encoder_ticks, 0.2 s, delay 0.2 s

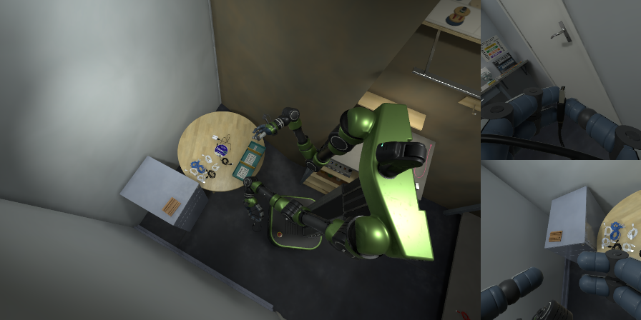R joints 39 -2 138 82 -90 97, 495 -299 795, 79 21 -57, -16 -83 -53, 30, tips 0 -24 129, 12 23 131, -12 23 131. L joints -39 28 39 -49 -108 -165, 404 115 495, -55 83 -10, 71 41 -57, 1, tips 0 11 144, 12 -7 146, -12 -8 146. Torso joints 821. Base. Camera 517 309 1984, 3 -36 -93, -99 -10 1
2493,2024,3620,2976,1026,3154,30,0,-24,129,12,23,131,-12,23,131,1607,2366,2486,1487,816,166,1,0,11,144,12,-7,146,-12,-8,146,821,0,0,2048

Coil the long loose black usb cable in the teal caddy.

2494,2024,3621,2976,1025,3155,30,0,-24,130,12,23,131,-12,22,130,1821,2411,2449,2000,840,276,0,0,-4,138,12,3,141,-12,4,141,821,0,0,2048
